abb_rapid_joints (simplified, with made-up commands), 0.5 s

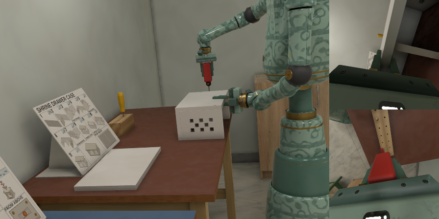R joints 51 69 -67 79 104 -86 -52, 413 -509 1004, -1 0 -100, 100 -6 -1, 42. L joints 2 5 -62 72 -97 -53 46, 363 -52 939, 94 -35 0, 0 0 -100, 17. Torso joints 507. Base. Camera 298 1729 1297, 17 -96 -21, -98 -15 -11
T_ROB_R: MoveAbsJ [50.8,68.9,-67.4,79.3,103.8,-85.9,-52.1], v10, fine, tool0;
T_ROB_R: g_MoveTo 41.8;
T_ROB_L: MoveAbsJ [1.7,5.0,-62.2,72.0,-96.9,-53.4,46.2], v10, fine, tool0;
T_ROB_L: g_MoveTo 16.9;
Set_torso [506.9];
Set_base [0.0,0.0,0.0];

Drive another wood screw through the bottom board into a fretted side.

T_ROB_R: MoveAbsJ [50.3,68.3,-67.4,78.3,103.4,-85.1,-52.9], v10, fine, tool0;
T_ROB_R: g_MoveTo 31.8;
T_ROB_L: MoveAbsJ [1.4,4.9,-61.7,72.5,-95.9,-52.2,44.4], v10, fine, tool0;
T_ROB_L: g_MoveTo 0.0;
Set_base [0.0,-0.1,0.0];
